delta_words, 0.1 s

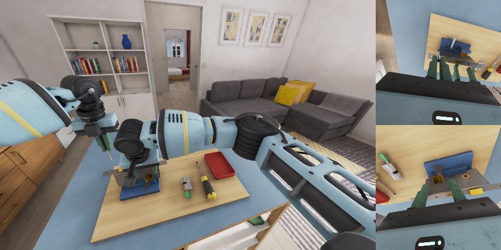R -156 391 315, -5 97 24, -97 1 -25, 52. L -291 296 348, 0 100 0, 97 0 25, 8. Base. Camera 508, 0 51 86, 100 0 0

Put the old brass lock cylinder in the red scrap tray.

R right 1 down 17 away 3 ccw 1 L right 0 close 8 B500500500
